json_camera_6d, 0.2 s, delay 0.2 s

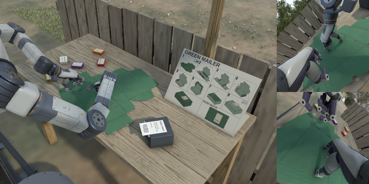R -208 31 1435, 2 76 65, -53 -55 65, 59, tips 13 -6 123, 12 93 124, 6 44 73, -10 41 65, -21 39 59. L -346 -23 1396, 10 72 68, -87 40 -29, 18, tips 17 -24 106, 17 -70 107, 6 -43 75, -10 -40 66, -21 -39 59. Base. Camera 956, -1 -77 -64
{"right": {"position": [-0.208, 0.031, 1.435], "rotation": [-0.849, 0.356, -0.390, -0.528, -0.548, 0.648], "gripper": 0.059, "thumb": [0.013, -0.006, 0.123], "index": [0.012, 0.093, 0.124], "middle": [0.006, 0.044, 0.073], "ring": [-0.010, 0.041, 0.065], "little": [-0.021, 0.039, 0.059]}, "left": {"position": [-0.346, -0.023, 1.396], "rotation": [0.485, 0.564, -0.668, -0.869, 0.399, -0.294], "gripper": 0.018, "thumb": [0.017, -0.024, 0.106], "index": [0.017, -0.070, 0.107], "middle": [0.006, -0.043, 0.075], "ring": [-0.010, -0.040, 0.066], "little": [-0.021, -0.039, 0.059]}, "base": [0.000, 0.000, 0.000]}

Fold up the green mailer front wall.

{"right": {"position": [-0.208, 0.057, 1.447], "rotation": [-0.846, 0.344, -0.407, -0.533, -0.540, 0.652], "gripper": 0.044, "thumb": [0.015, 0.000, 0.125], "index": [0.015, 0.093, 0.125], "middle": [0.006, 0.044, 0.072], "ring": [-0.010, 0.041, 0.064], "little": [-0.021, 0.039, 0.059]}, "left": {"position": [-0.374, -0.038, 1.406], "rotation": [0.313, 0.605, -0.733, -0.947, 0.257, -0.193], "gripper": 0.018, "thumb": [0.017, -0.024, 0.106], "index": [0.017, -0.070, 0.107], "middle": [0.006, -0.043, 0.075], "ring": [-0.010, -0.040, 0.067], "little": [-0.021, -0.039, 0.059]}, "base": [0.000, 0.000, 0.000]}
